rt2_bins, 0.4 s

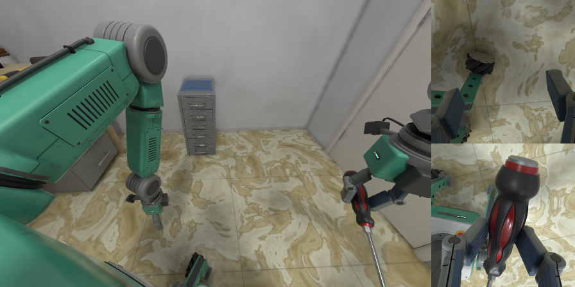R 365 -173 756, 0 0 -100, 0 -100 0, 30. L 268 332 436, 0 0 -100, 85 53 0, 81. Base. Head 23 40. Camera 120 33 1024, 70 30 -65, 39 -92 0

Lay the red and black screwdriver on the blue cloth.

0 128 127 128 128 128 128 255 128 128 128 128 128 128 77 140 136 130 128 128
